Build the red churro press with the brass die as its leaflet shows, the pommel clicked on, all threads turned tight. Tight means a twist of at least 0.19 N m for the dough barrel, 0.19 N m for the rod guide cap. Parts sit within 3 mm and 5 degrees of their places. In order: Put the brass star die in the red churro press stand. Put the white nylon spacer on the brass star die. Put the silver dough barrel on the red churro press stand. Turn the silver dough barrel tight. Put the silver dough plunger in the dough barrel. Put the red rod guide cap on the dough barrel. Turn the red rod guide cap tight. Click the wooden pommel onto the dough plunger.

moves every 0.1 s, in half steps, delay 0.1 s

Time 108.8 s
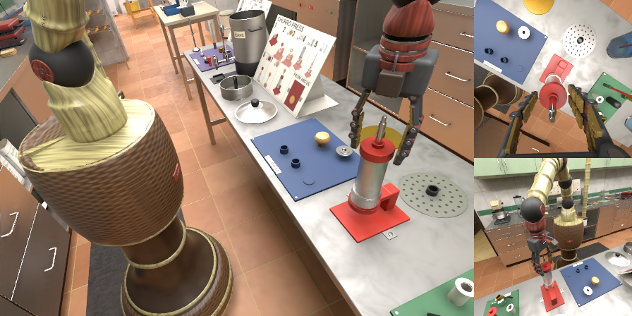C540 R556588351500600500590500457069e463471381

R496496501499390498500
R496496501500390500500
R496498501500390500500
R498500501500390500500
R496498501500390500500
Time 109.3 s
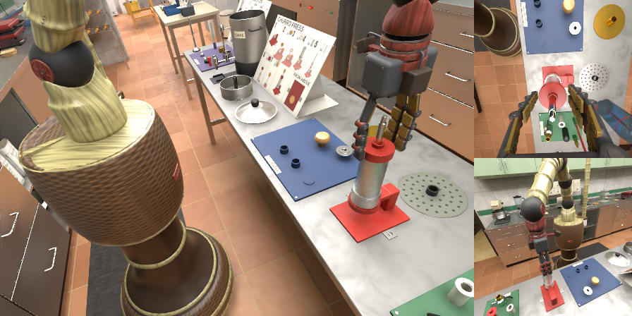C540 R556588351500600500586500550069e463471381

R496496501500390500500
R496498501500390500500
R498498501499390498500
R498498501499390498500
R498498501500398500500
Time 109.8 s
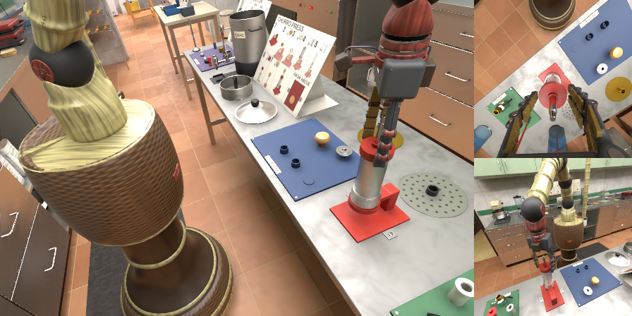C540 R556587351500600500507500600069e463470381

R496498501500434500500
R499498502500472500500
hold
R496498501500500500478
hold
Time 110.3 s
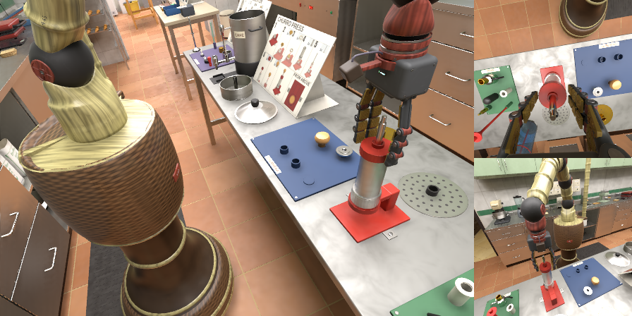C540 R556587351500600500477500597069e463471381

hold
hold
hold
hold
hold
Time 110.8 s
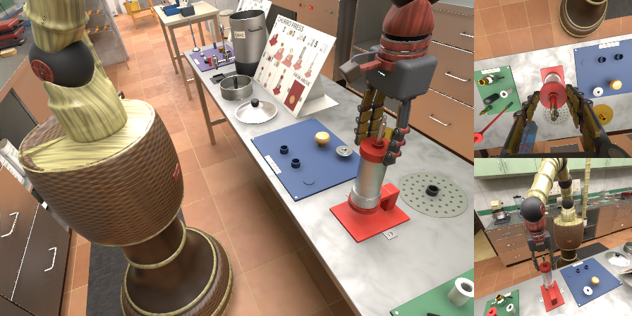C540 R556587351500600500478500597058e463470381

hold
hold
hold
R497498503500544500500
R497500503500588500500
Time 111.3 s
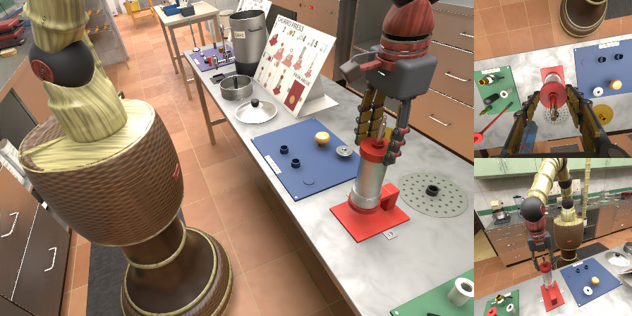C540 R556587351500600500487500599058e463470381

R497500503500612500500
R497500503500614500500
R497500503500614500500
R497500503500612500500
R499500502500612500500
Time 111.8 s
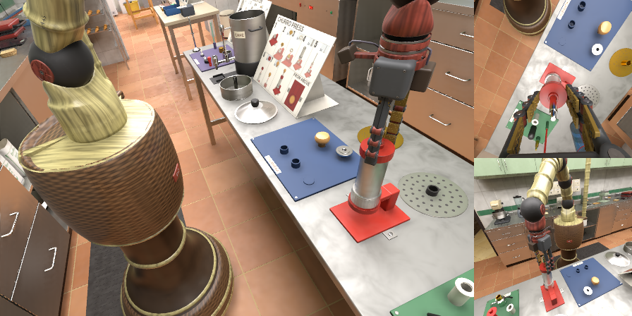C540 R556588351500600500581500558058e463470381

R499500502500614500500
R499500502500614500500
R499500502500614500500
R499500502500614500500
R499500502500614500500
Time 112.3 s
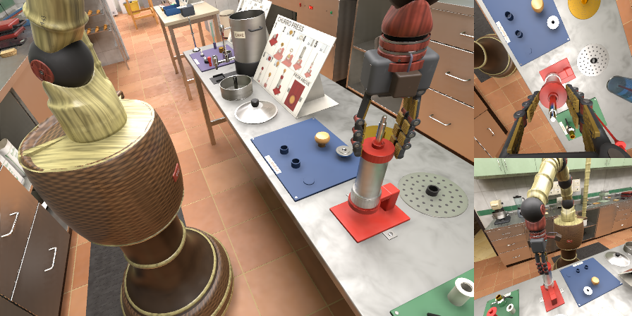C540 R556588351500600500596500473058e463471381

R499500502500612500500
R499500502500608500500
R499498502500592500500
R499498502502574499500
R499498502502552499500
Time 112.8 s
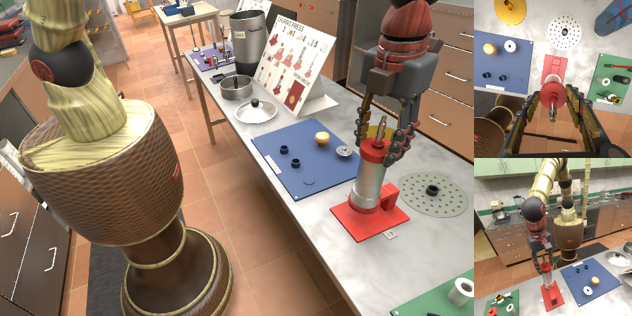C540 R556588351500600500545500411058e463471381

R496498501500536500500
R492498500501520502500
hold
hold
R490498501501506502515
hold
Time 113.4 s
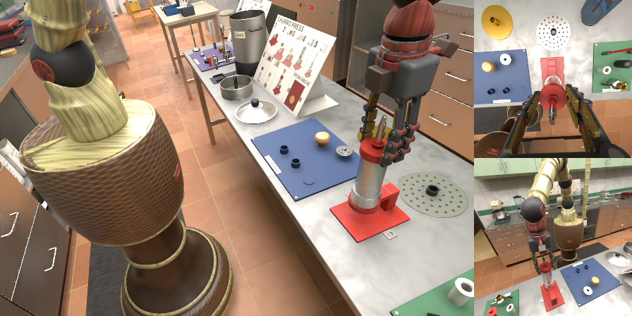C540 R557588351501600500532500405057e463470381

hold
hold
hold
hold
hold
R502502499500502500500
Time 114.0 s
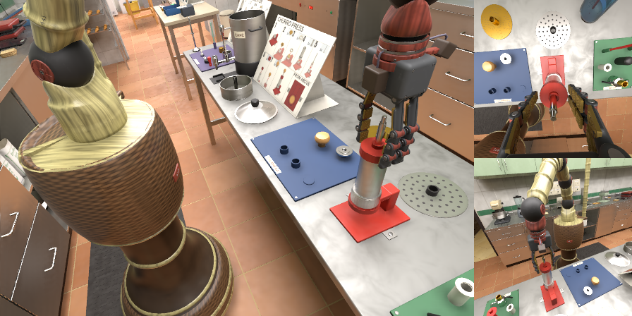C540 R555587351500600500530500405072e463471381

R500500500
hold
hold
hold
hold
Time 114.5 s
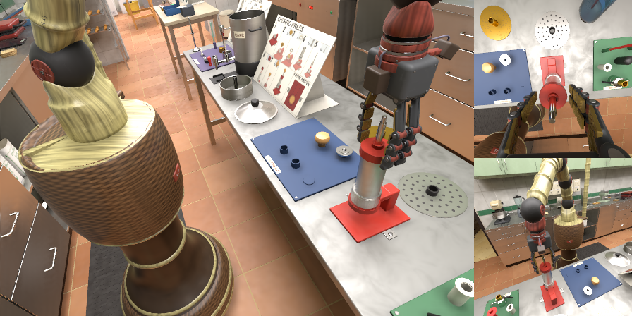C540 R556588351500600500529500404072e463471381

hold
R498486501
R496470501500500500497
R498440501
R497418503500498500500
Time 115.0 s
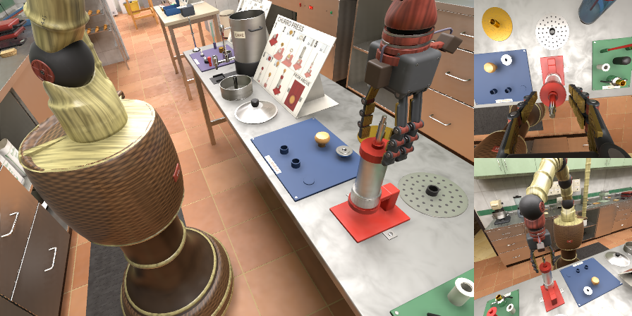C540 R556582351500600500529500404072e461469382

R497398511500490500500
R496396524500480500500
R493420545500474500500
R492452564500470500500
R490496586501466502500
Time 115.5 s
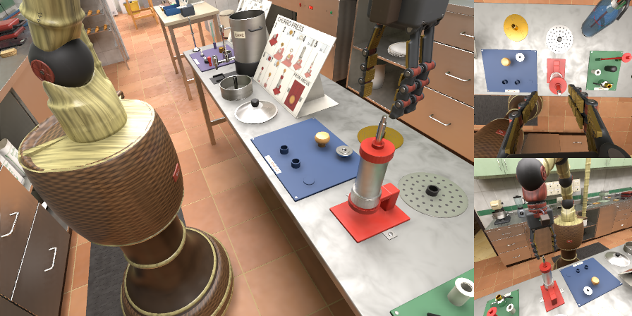C540 R555561361501600500548500412069e455460387

R489526598501462502500
R490554602500460500500
R491564598500460500500
R487572590500460500500
R488576586502460499500
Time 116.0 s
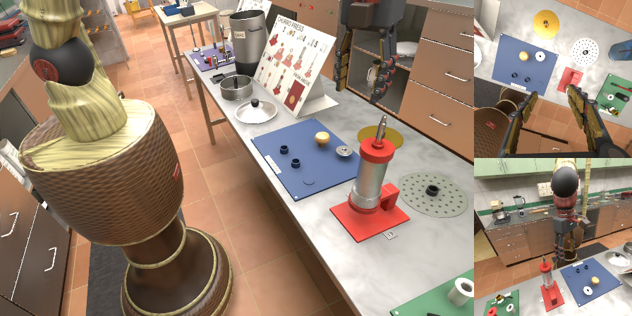C540 R554574383500600499573500431069e455460397

R489580582502460499500
R488582580502460499500
R490584577502460499500
R490584577502460499500
R489586575501460498500
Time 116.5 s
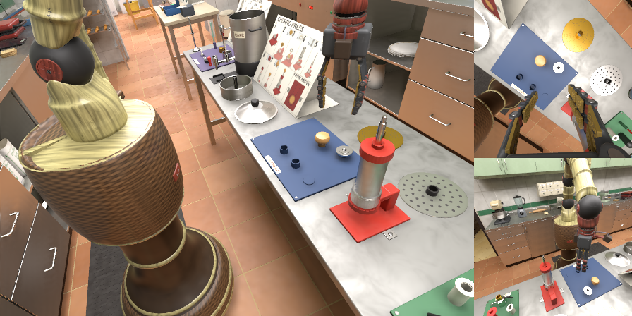C540 R552596404499600500592500461069e461467405

R488588571501460498500
R489590567502462499500
R492586562502464499500
R492574550502474499500
R495556535501486498500
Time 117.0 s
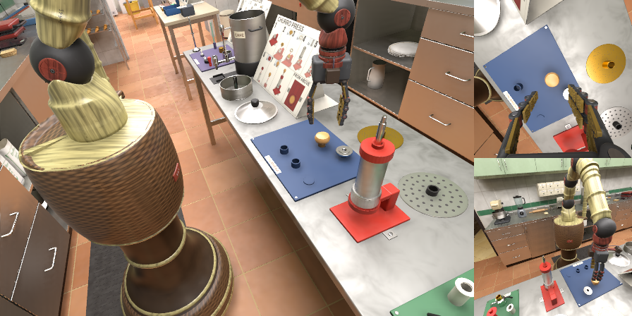C540 R550618421499600500600501492069e469477414

R496532518501494498500
R495516505
hold
R498500499
hold
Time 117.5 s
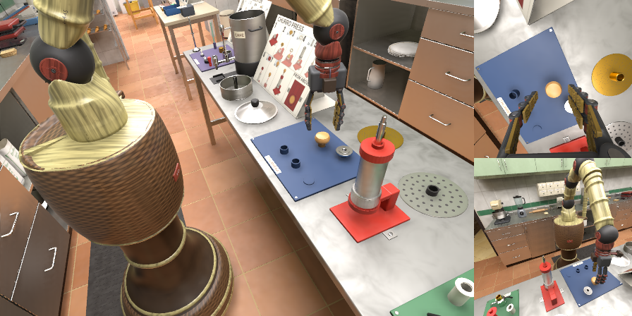C540 R550623423500600500600500495069e471480415

hold
hold
hold
R497498495
hold
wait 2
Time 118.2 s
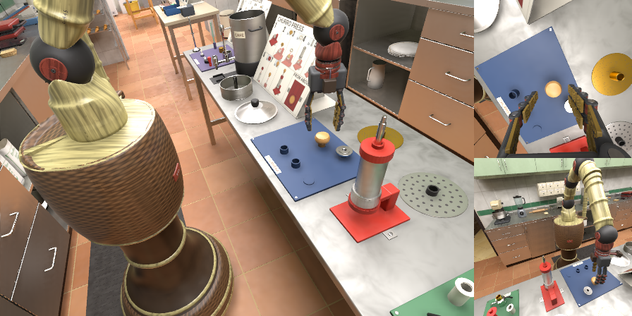C540 R550623423500600500600500495069e471480415

R499508496500500500492
R498522494
R498546494
R497562495
R497562497
R498548499
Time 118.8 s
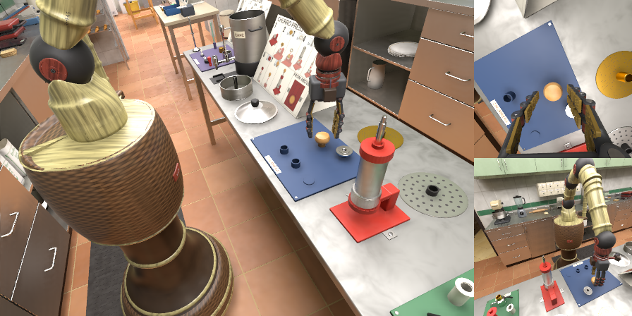C540 R550633422499600500600501495061e476488415

R496528499
R496514499
R498504499
hold
hold
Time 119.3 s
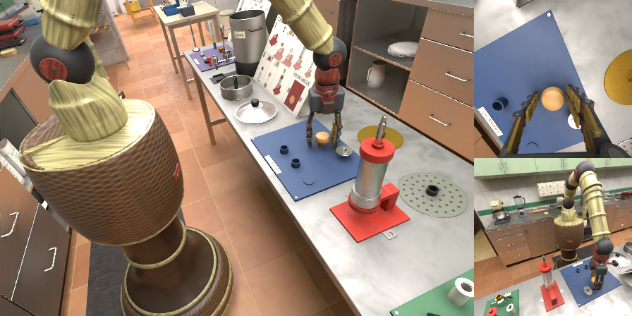C540 R550639422500600500600500495061e477490415

hold
R498498499500500500474
hold
hold
hold
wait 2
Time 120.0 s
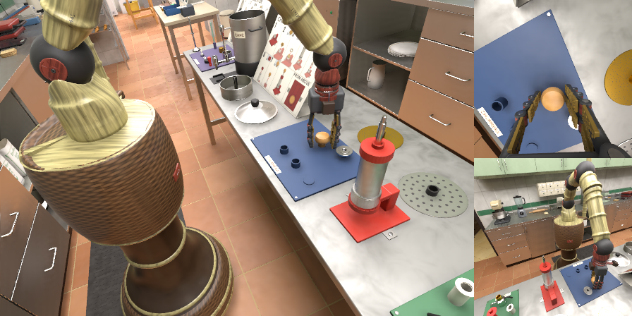C540 R550639422500600500600500495048e477491415

hold
hold
hold
hold
hold
Re527518501
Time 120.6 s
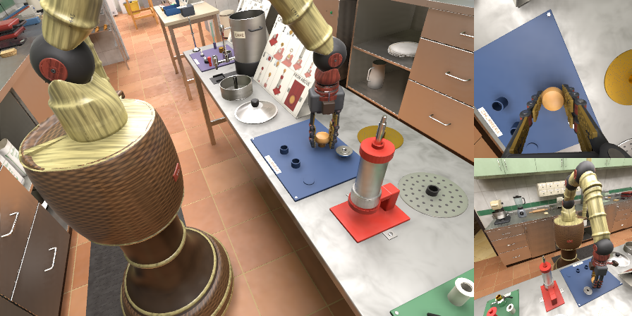C540 R550639422500600500600500495043e477491415

hold
hold
hold
R498486499
R498468499
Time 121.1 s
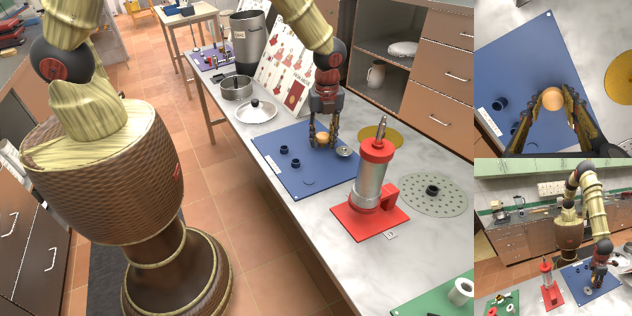C540 R550639422500600500600500495043e477490415

R498438499
R497414495
R500396485
R502390470
R504392451
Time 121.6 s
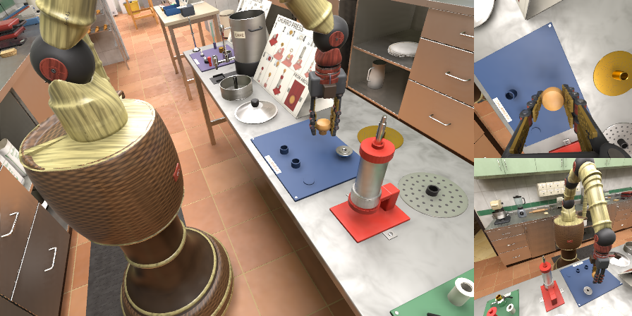C540 R550621421501600500600499495043e469477413

R504398437
R505402424
R506408420
R507410415
R505414412
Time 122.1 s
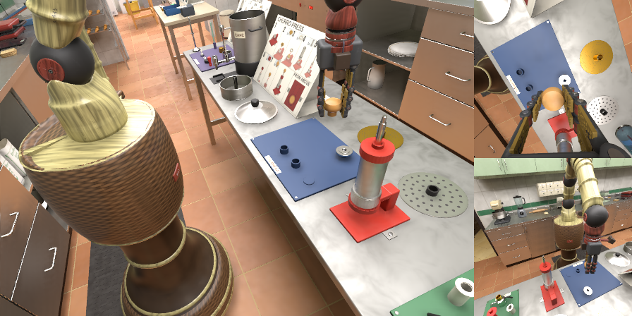C540 R552596404500600501600500495043e461465404

R505416410
R506420407
R506422405
R507424403
R505428401
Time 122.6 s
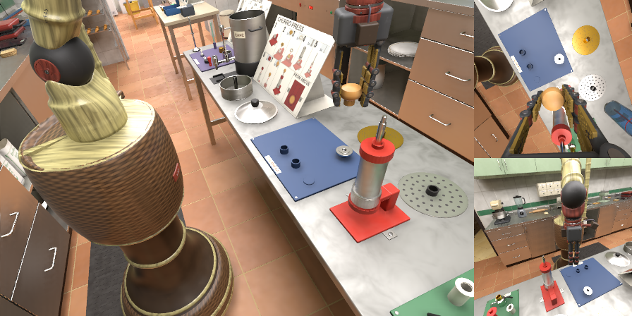C540 R553576381500600501600500495043e456460395

R506432399
R506440399
R505450403
R503472418
R501492440
